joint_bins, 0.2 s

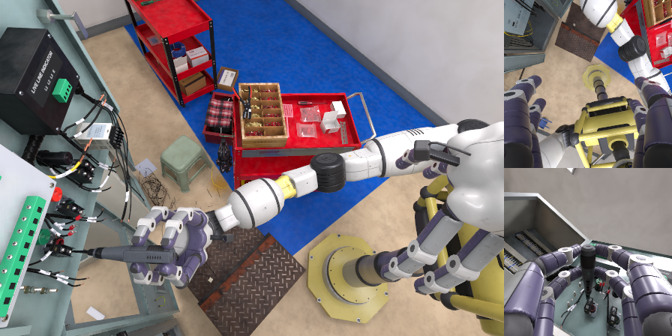R joints 75 -13 -57 30 37 65 60, 943 189 1428, 16 41 90, 10 -91 39, 23, tips 29 -24 234, 29 25 234, -29 25 234, -29 -25 234. L joints 157 14 -111 79 -27 105 -44, 462 69 1502, 0 0 -100, -25 -97 0, 202, tips 29 117 235, 29 -117 235, -29 -117 235, -29 117 235. Torso joints 612. Camera 783 249 1960, -1 -46 -89, -99 -12 7

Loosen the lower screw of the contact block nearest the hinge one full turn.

129 121 132 117 130 136 130 11 128 128 128 128 128 128 128 128 128 128 128 128 128 128 128 128 128 128 128 255 128 128 128 128 128 128 128 128 128 128 128 128 128
